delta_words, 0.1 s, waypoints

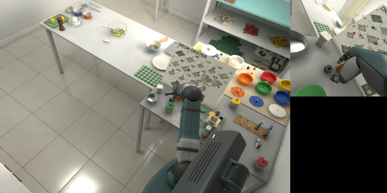R 305 1243 1012, 0 100 0, 10 0 99, 27, tips 15 18 124, 15 76 125, 6 43 74. Base. Camera 2150, 6 78 63, 100 -7 0

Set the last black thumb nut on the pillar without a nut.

R left 10 down 13 tipaway 0 open 1t500500500m500500500 B500500500
